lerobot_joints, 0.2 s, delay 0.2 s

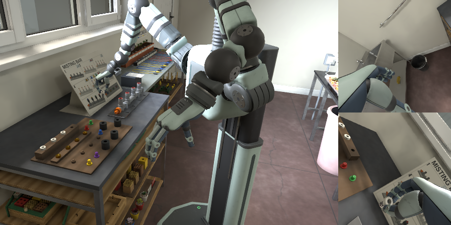R joints 145 28 -55 117 -33 13 -27, 372 -528 149, 2 -1 -100, 91 -41 2, 13, tips 12 24 105, 20 51 106, 5 50 105, -8 35 47. L joints 160 -14 -62 125 -56 -16 -18, 407 352 345, 0 0 -100, -100 0 0, 81, tips 13 10 103, 18 -89 104, 3 -89 105, -11 -90 102. Torso joints 709. Base. Camera 631 789 662, -40 -81 -43, -91 42 5
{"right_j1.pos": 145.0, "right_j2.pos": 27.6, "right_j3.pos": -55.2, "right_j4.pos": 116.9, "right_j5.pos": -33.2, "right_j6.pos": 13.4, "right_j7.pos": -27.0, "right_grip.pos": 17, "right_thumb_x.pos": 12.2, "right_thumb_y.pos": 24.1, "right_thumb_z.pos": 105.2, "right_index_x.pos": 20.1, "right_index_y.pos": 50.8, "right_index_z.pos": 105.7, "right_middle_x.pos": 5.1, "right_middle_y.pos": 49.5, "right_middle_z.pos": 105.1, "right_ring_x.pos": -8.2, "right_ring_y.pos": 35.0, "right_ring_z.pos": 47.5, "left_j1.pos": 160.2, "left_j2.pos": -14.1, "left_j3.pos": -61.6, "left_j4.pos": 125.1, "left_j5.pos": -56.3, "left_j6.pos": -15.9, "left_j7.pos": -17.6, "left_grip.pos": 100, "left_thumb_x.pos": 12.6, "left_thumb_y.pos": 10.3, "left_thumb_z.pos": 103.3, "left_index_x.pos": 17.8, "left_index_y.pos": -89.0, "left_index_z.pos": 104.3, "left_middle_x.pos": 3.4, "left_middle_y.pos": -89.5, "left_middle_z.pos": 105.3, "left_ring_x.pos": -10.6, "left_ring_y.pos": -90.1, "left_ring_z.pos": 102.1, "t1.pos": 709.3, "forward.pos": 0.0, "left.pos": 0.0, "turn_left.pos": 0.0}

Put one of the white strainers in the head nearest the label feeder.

{"right_j1.pos": 151.2, "right_j2.pos": 33.8, "right_j3.pos": -70.3, "right_j4.pos": 115.6, "right_j5.pos": -37.0, "right_j6.pos": 10.6, "right_j7.pos": -28.7, "right_grip.pos": 1, "right_thumb_x.pos": 13.3, "right_thumb_y.pos": 34.9, "right_thumb_z.pos": 102.8, "right_index_x.pos": 19.0, "right_index_y.pos": 44.8, "right_index_z.pos": 103.7, "right_middle_x.pos": 5.5, "right_middle_y.pos": 46.0, "right_middle_z.pos": 104.0, "right_ring_x.pos": -8.2, "right_ring_y.pos": 35.0, "right_ring_z.pos": 47.4, "left_j1.pos": 160.1, "left_j2.pos": -14.1, "left_j3.pos": -61.5, "left_j4.pos": 125.0, "left_j5.pos": -56.2, "left_j6.pos": -15.8, "left_j7.pos": -17.6, "left_grip.pos": 100, "left_thumb_x.pos": 12.6, "left_thumb_y.pos": 10.3, "left_thumb_z.pos": 103.3, "left_index_x.pos": 17.8, "left_index_y.pos": -89.0, "left_index_z.pos": 104.3, "left_middle_x.pos": 3.4, "left_middle_y.pos": -89.5, "left_middle_z.pos": 105.3, "left_ring_x.pos": -10.6, "left_ring_y.pos": -90.1, "left_ring_z.pos": 102.1, "t1.pos": 709.3, "forward.pos": 0.0, "left.pos": 0.0, "turn_left.pos": 0.0}
